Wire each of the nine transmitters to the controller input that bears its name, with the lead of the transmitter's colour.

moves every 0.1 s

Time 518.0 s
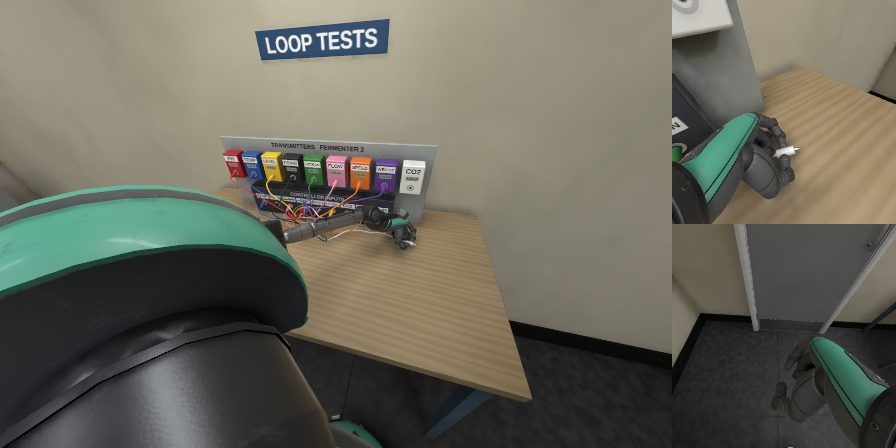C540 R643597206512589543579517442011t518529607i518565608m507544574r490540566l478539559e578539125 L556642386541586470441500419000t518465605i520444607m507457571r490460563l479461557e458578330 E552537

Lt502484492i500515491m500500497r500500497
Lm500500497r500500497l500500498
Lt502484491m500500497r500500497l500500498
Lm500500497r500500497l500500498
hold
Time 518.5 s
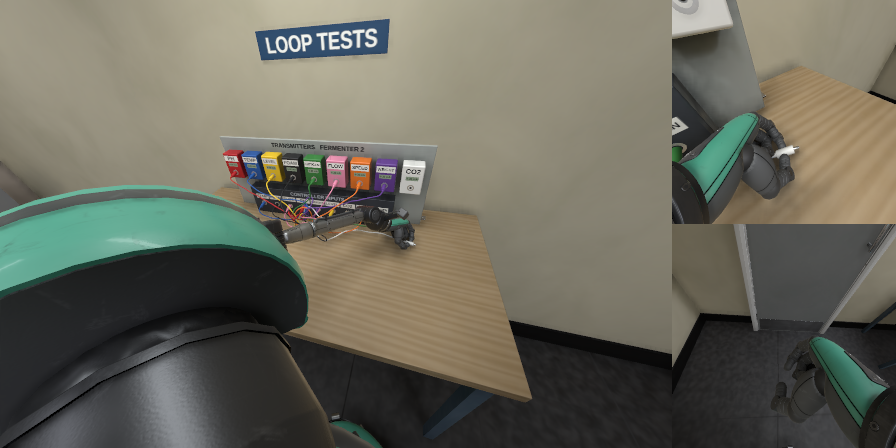C540 R643597206512589543579517442011t518529607i518565608m507544574r490540566l478539559e578539124 L556642386541586470441500419000t518465605i519444607m507457566r491460559l479461553e458578330 E552537

L500497496m500500497r499499498l500499498
L501489489499499501500
L502482484495496503500t502486492i503514491m500499498
L502479482491492506500t502488494i502512493m500499498r500499499l500499499
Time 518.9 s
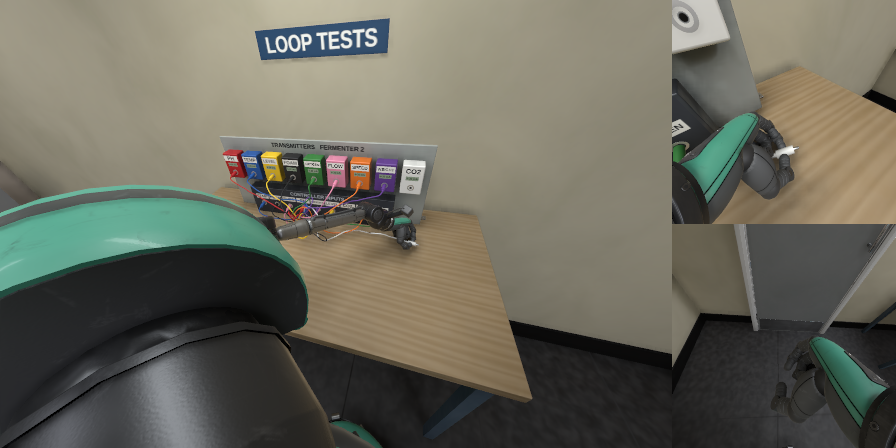C540 R643597206512589543579517442011t518529607i518565608m507544574r490540566l478539559e578539124 L556638382540586469443497418000t517465605i519444607m507456564r490460557l479460552e455576331 E552537

L501480483489489507500t502486493i503514492m500499499
L501481485488487508500t502485492i503515491m500499499r500499499l500499499
L500483487487487507500t502484491i503516490r500498499
L500485488487487506500
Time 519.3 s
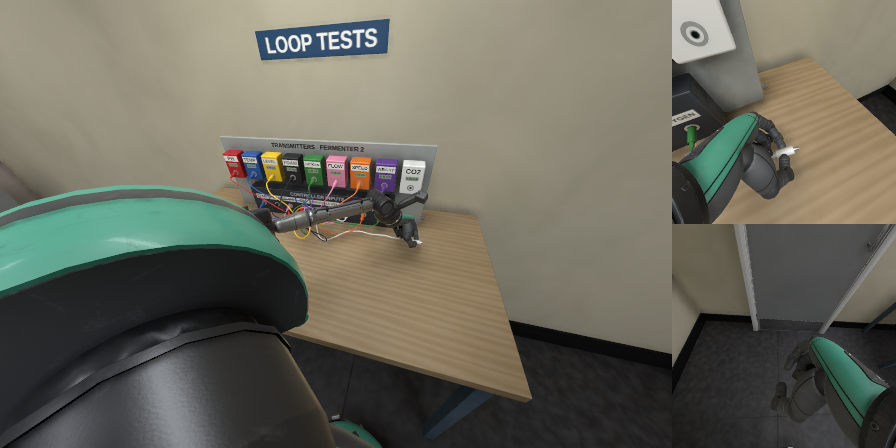C540 R643597206512589543579517442011t518529607i518565608m507544574r490540566l478539559e578539124 L556630375538584460462475411000t517465605i519444608m507455562r490458556l478459551e453572333 E552537

L500486490486488506500
L499486492486487505500t502488494i502512493
L499487492487487504500t502491495i501510494
L499487493487487504500t502493497i502507496l500499500
